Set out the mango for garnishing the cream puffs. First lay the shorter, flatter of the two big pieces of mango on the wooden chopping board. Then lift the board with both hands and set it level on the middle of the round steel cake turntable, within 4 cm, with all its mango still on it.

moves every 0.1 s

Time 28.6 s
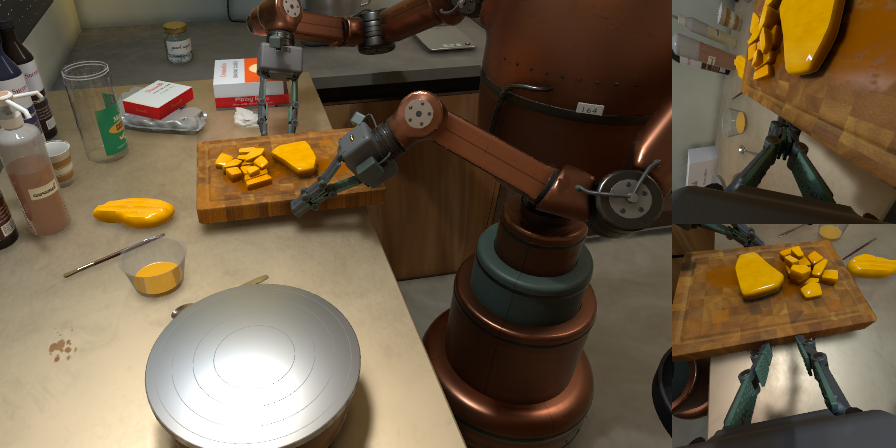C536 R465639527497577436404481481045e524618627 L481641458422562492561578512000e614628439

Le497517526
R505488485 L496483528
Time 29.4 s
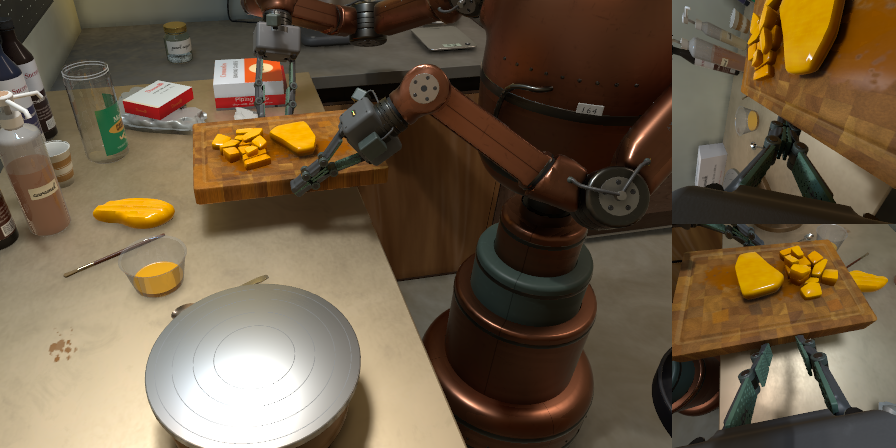C536 R464625526499577436404481479045e518611627 L482627457422562490561578514000e610627444

R499463442495494500500 L500457487504502505500
R499478425495494501500 L500474471504502505500e504495489
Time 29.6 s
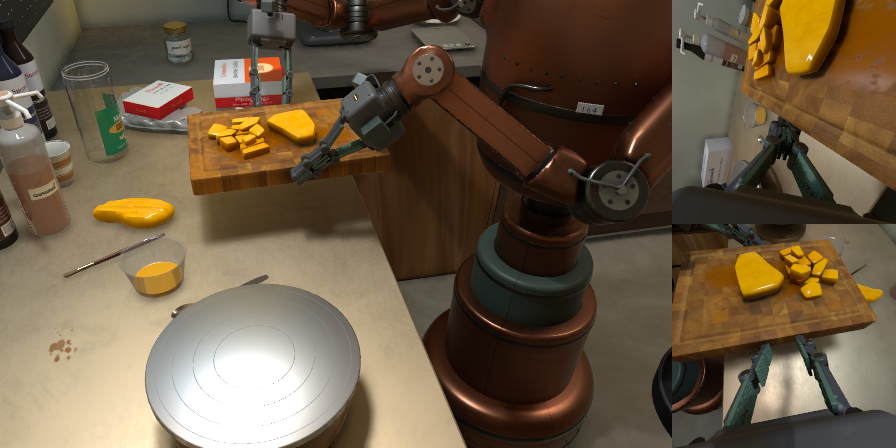C536 R463619520501577436405481476045e511607623 L483621452423562488561578516000e609624442

R500487417494494501500 L500483463504502505500
R500490416494494501500e459496450 L499487462504502504500
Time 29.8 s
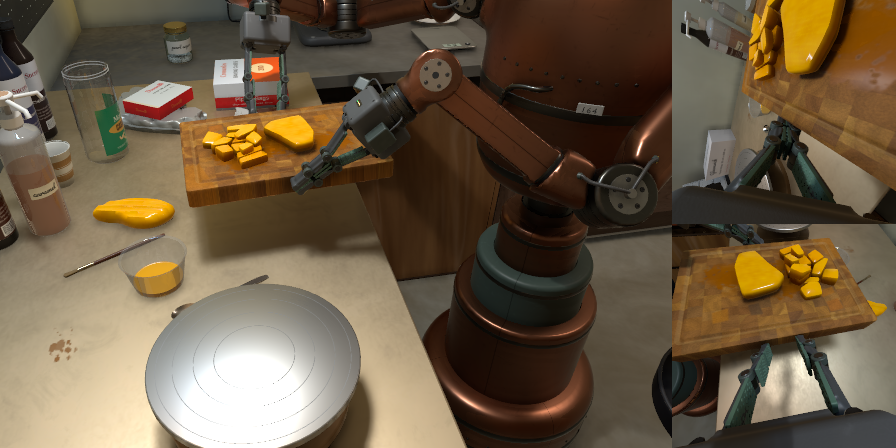C536 R462618512502577436405481474046e503604616 L483619444423562486560578517000e610624439

R501491418494494500500 L499487463504502504500
R500491418494494500500 L498487463503502504500
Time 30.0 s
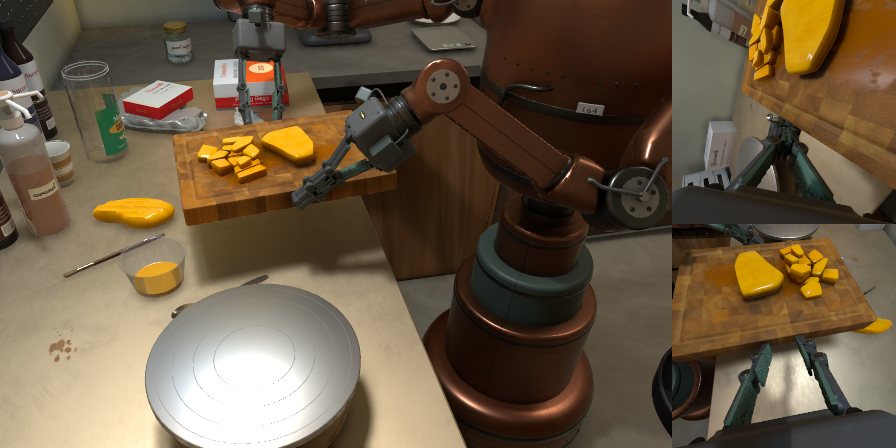C536 R461618497505577437406481470045e496602608 L485619430423562484559578519000e612623435

R501491417493495500500 L497488461503502505500
R502491417493495501500 L497488461503502505500e506489483
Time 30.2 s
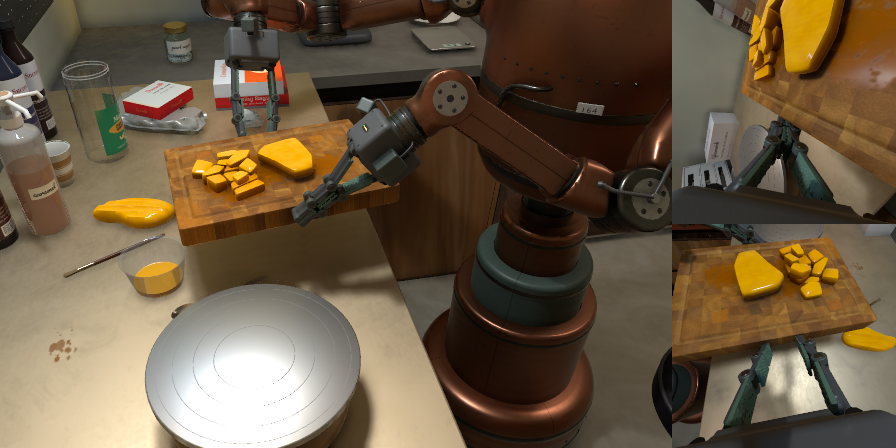C536 R459618485507577437407482467045e490600599 L485619419424562482559578521000e614621432

R502490417493495500500 L496487461503502505500e505487483
R502490417493495500500 L496487461503501504500e503484483
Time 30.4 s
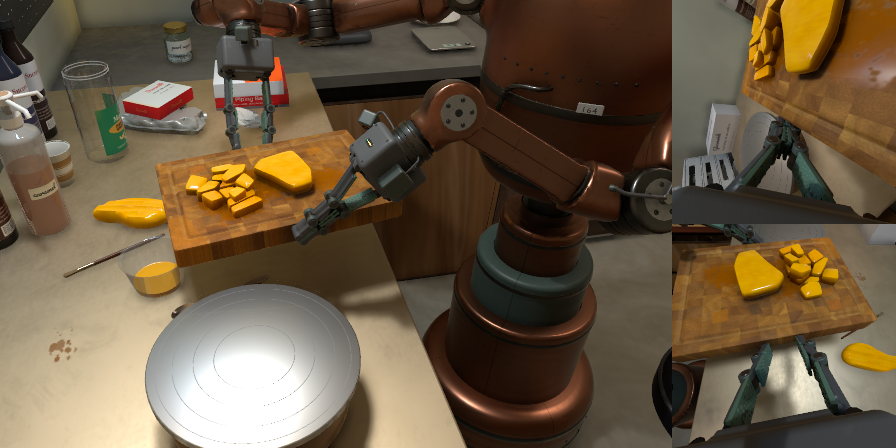C536 R458618474508577437408481465045e486600589 L486619409424562480558578522000e616619429

R502490416493495500500 L495488460503501504500
R502490416493495500500e488509424 L495487460503501505500
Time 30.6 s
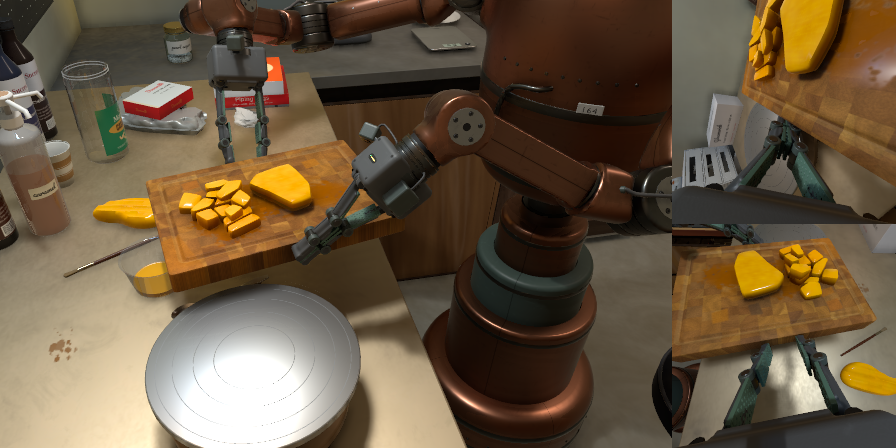C536 R457618462510577437409481462045e482600577 L487620398425562478558578524000e616616425

R503490416494495500500e492507422 L495487460503501505500
R504490416494495499500 L495486459502501505500
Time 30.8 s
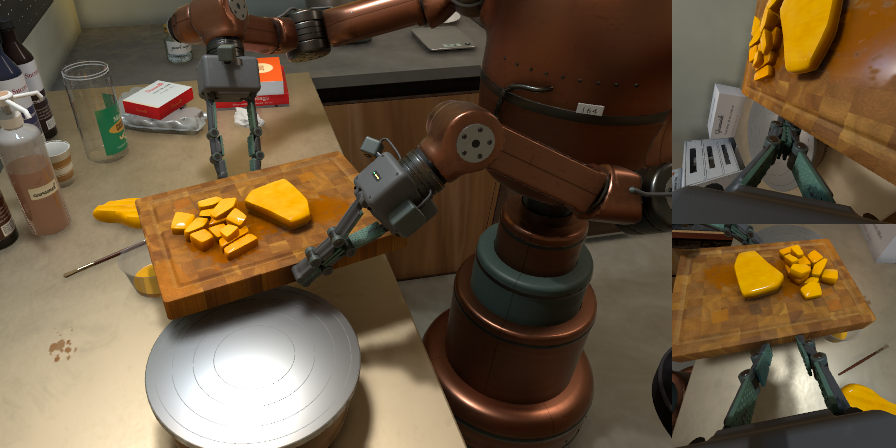C536 R456618450512577438411481459045e480600565 L488620387425562476557578526000e617614423

R505490416494495499500 L494487458502501505500
R505490416493496499500 L493486458502501505500
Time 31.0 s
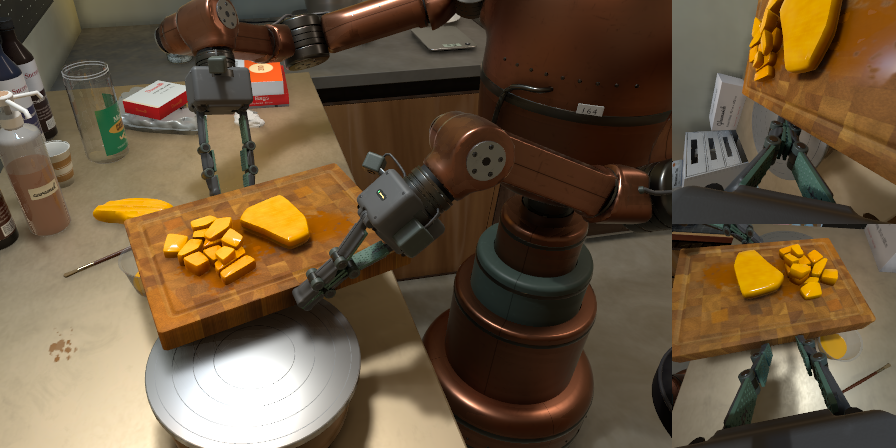C536 R455618441514578438412481457045e479599552 L488620379426562475556578527000e617610421

R506490416493496499500 L493486458502501504500
R506490416493496499500 L493485458502501504500
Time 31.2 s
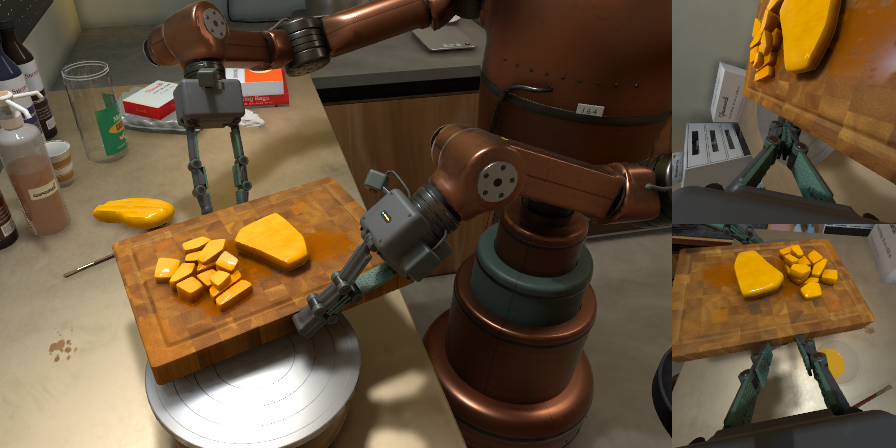C536 R453618426516577438413481454045e480597540 L489620365426562473555578529000e616606419

R506489416494496499500 L492486458502500504500
R507489420494496499500 L492486461502500505500
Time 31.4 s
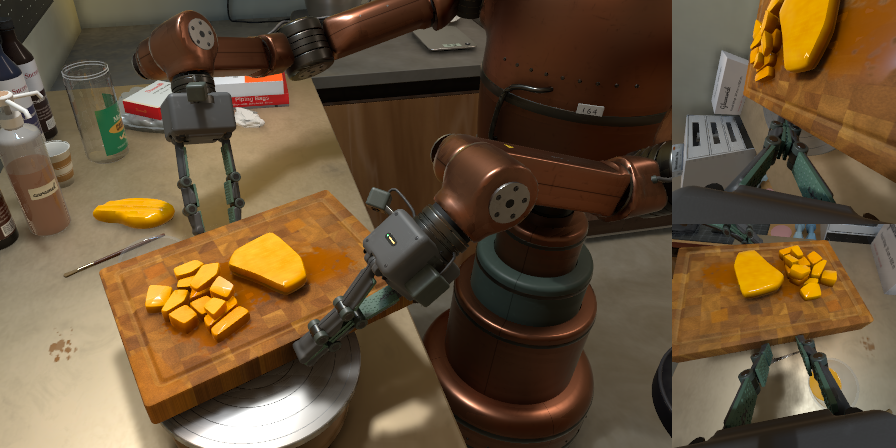C536 R452618414518577439415481451045e482593527 L490620354427562471555578530000e613600418

R508489427494496499500 L491487467501500505500
R510496442 L490493481501501505500
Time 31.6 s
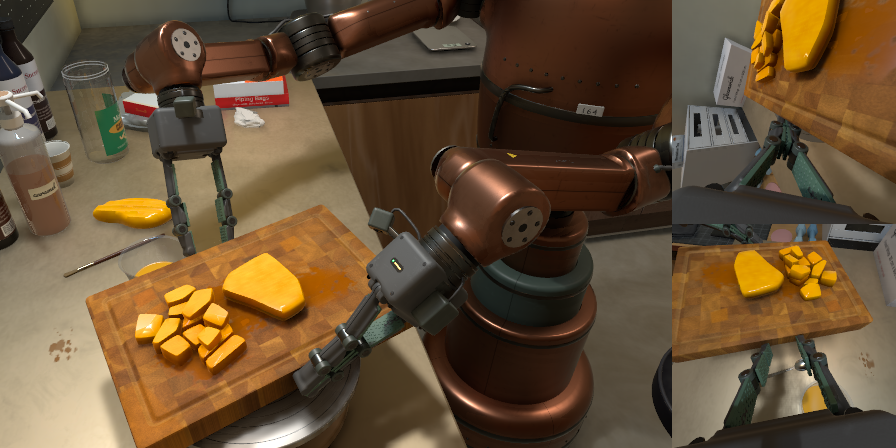C536 R451619403520577439416482449045e486588514 L491620345428562469554578532000e610593418

R511504457494498499500 L489500495
R511509471494498499500 L488506508501502504500
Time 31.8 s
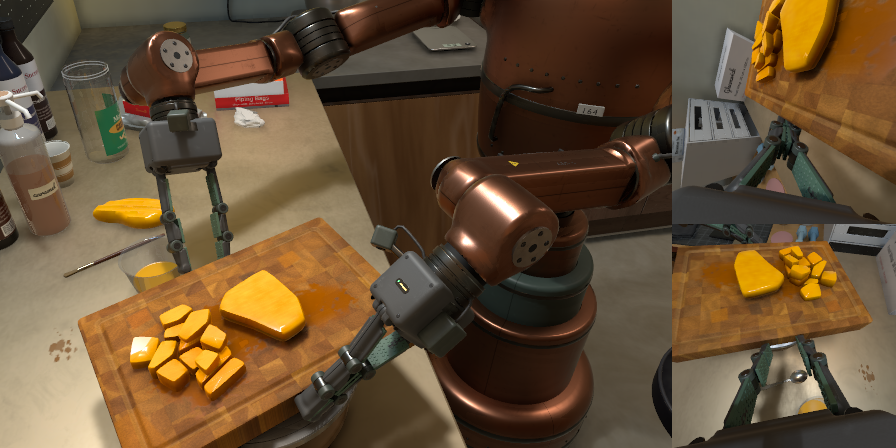C536 R451620397521577440417481448045e489584507 L492622339428562468553578533000e607589419

R511509479 L487506516
R512505483 L487505519
